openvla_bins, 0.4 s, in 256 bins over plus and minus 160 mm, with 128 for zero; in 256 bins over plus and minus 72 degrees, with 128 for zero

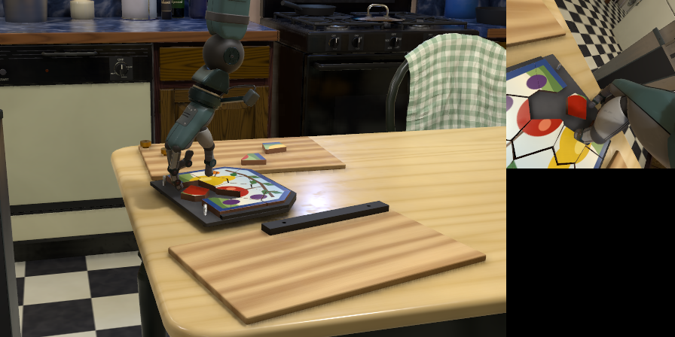R -112 16 1316, 11 87 48, -79 37 -49, 33, tips 15 13 124, 15 80 126, 6 44 74. Base. Camera 1198, 2 -96 -29

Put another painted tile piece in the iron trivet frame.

128 133 130 128 128 128 90 128 128 128 128 128 128 128 128 128 128 128 128
